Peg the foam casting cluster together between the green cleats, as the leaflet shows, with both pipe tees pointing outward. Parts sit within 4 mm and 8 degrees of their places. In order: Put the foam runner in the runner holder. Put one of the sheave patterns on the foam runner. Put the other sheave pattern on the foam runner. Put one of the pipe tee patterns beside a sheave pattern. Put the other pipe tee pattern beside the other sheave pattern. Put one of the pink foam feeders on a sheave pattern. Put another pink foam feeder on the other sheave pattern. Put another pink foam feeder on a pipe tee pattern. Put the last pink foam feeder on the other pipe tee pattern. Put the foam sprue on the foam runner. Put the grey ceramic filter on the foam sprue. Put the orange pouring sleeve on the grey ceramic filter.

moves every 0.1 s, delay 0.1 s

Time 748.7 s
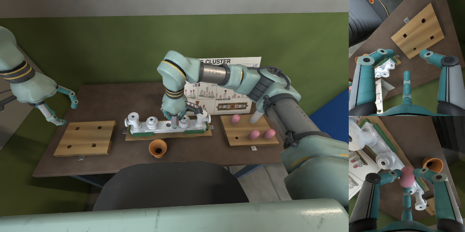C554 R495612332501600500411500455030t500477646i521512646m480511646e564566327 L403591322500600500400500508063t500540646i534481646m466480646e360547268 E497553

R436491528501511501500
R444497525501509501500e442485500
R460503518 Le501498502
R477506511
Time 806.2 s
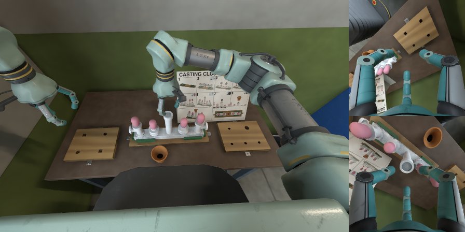C554 R493607343500600500401500486059t500463646i533519646m467519646e561559328 L403591322500600500400500508063t500540646i534481646m466480646e361547268 E497553

B500499501
B498497506
B496493514
B494487523
B492482531
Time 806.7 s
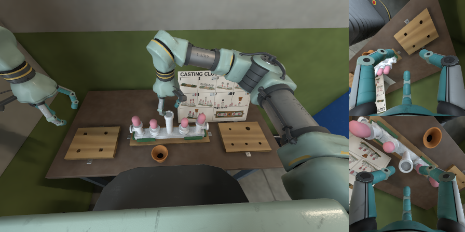C554 R493607343500600500401500486059t500463646i533519646m467519646e562559328 L404592322500600499400500508063t500540646i534481646m466480646e362546266 E497553

B489478540
B487473548
B486469555
B485465561
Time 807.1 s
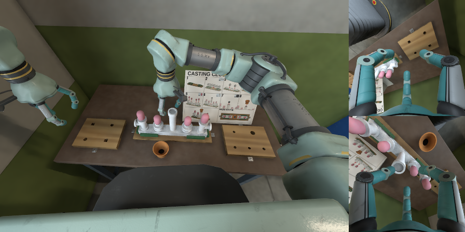C554 R493606343500600500401500486059t500463646i533519646m467519646e561559329 L404591322500600500400500508063t500540646i534481646m466480646e362546264 E497553

B483462567
B482459573
B482457577
B481455580
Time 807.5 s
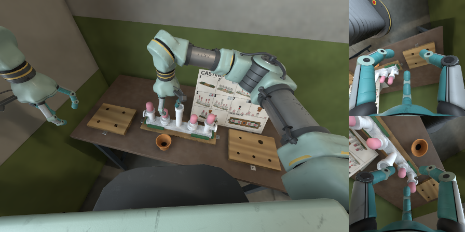C554 R493606343500600500401500486059t500463646i533519646m467519646e561559329 L404591322500600500400500508063t500540646i534481646m466480646e362546263 E497553

B480454582
B480453583
B480453583
B480453583
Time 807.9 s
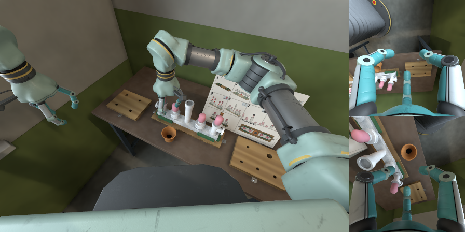C553 R493606343500600500401500486059t500463646i533519646m467519646e561559330 L404591322500600500400500508063t500540646i534481646m466480646e362546263 E497553

B481454581
B481455579
B482458575
B483461570
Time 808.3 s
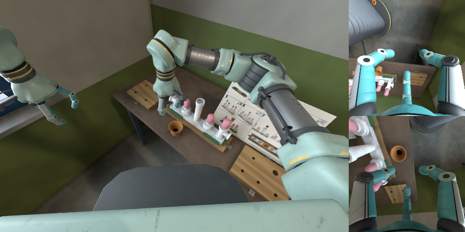C554 R493606343500600500401500486059t500463646i533519646m467519646e560559330 L404591322500600500400500508063t500540646i534481646m466480646e362547264 E497553

B484464565
B485467559
B487471552
B488475544
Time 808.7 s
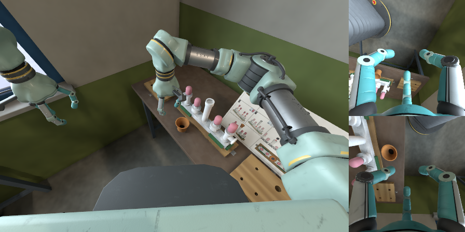C553 R493606343500600500401500486059t500463646i533519646m467519646e560559330 L403591323500600500400500508063t500540646i534481646m466480646e361547266 E497553

B490480536
R501499499 B493484528
B495489519
B497494510
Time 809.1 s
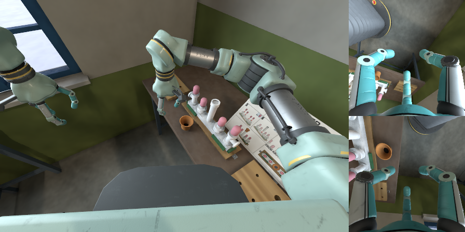C553 R492606343500600500401500486059t500463646i533519646m467519646e560559329 L403591323500600500400500508063t500540646i534481646m466480646e360547268 E497553

hold
hold
hold
hold
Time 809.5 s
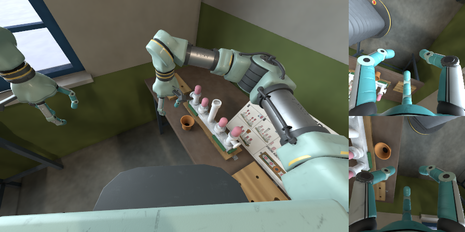C554 R493607343500600500401500486059t500463646i533519646m467519646e561559328 L403591322500600500400500508063t500540646i534481646m466480646e361547268 E497553

hold
hold
hold
hold
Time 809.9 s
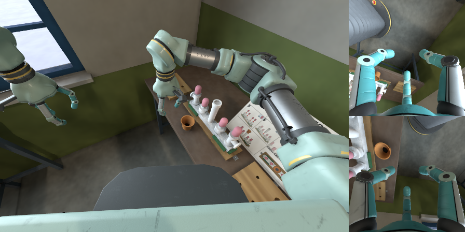C554 R493606343500600500401500486059t500463646i533519646m467519646e561559329 L404591322500600500400500508063t500540646i534481646m466480646e360546268 E497553

hold
E498500
E481494
E452485
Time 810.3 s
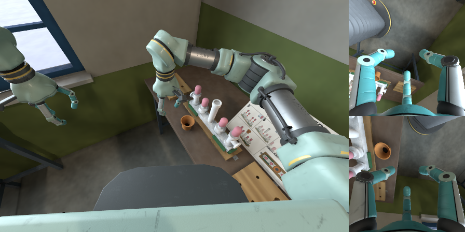C554 R492607343500600500401500485059t500463646i533519646m467519646e560559329 L403591322500600500400500507063t500540646i534481646m466480646e360546267 E497553

E419475
E395468
E390466
E406471
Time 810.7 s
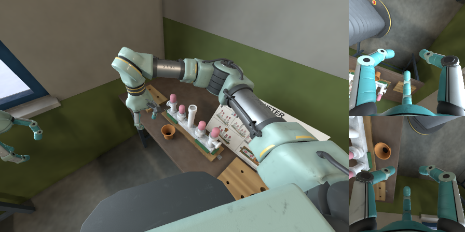C548 R456608333500600500411500454059t500463646i533519646m467519646e525561343 L379593284500600500403500474063t500540646i534481646m466480646e356548219 E478547

E438481
hold
hold
hold
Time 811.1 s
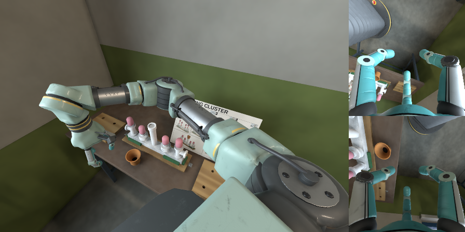C543 R430610317500600500427500432059t500463646i533519646m467519646e494562345 L369595249500600500414500449063t500540646i534481646m466480646e365550180 E462542

hold
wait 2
R507498503500501500500t500502500i498499500m502499500
R514497508500502500500t500504500i496498500m504498500
R527494518500504500500
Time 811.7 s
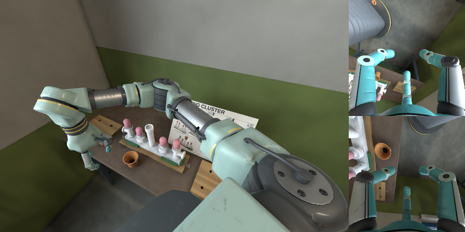C543 R431610318500600500427500432056t500464646i531518646m469518646e495563345 L369595248500600500414500449063t500540646i534481646m466480646e365550179 E462542

R539492526500506500500t500504500i497498500m504498500
R551490534500507500500t500502500i497498500
R558490539501508500500i499499500
R562489542501509500500t500502500i497498500m503498500
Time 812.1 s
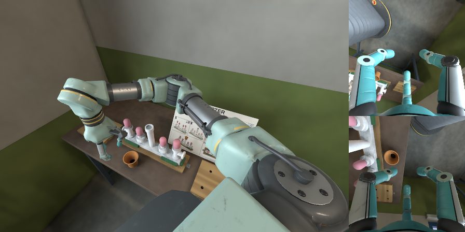C543 R444608327500600501423500437048t500468646i528516646m472516646e509561352 L369595248500600500414500449063t500540646i534481646m466480646e365550179 E462542

R563489542501509500500t500499500i501500500m499500500
R564489542500509499500t500502500i496498499m504498499
R564489542500509499500t500499501i501501501m499501501
R564489543500509499500
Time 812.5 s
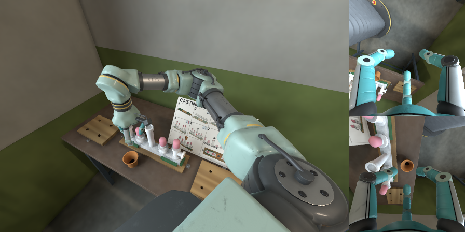C543 R463605340500600501417501445045t500469646i526515646m474515646e530559357 L369595248500600500414500449063t500540646i534481646m466480646e365550179 E462542

R564489543501509500500i502501501m498501501
R564489542501510500500
R564489542501510500500
R565490541501509499500
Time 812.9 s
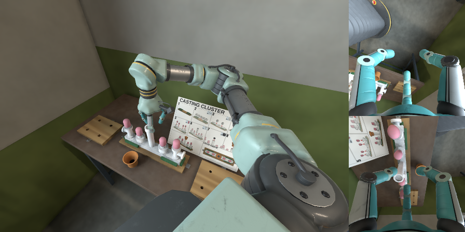C543 R483602353500600502411501453048t500468647i528516647m473516647e552557357 L369595248500600500414500449063t500540646i534481646m466480646e365550179 E462542

R565491540500509499500
R566492539500509499500
R566492538501510500500
R567493537501510500500
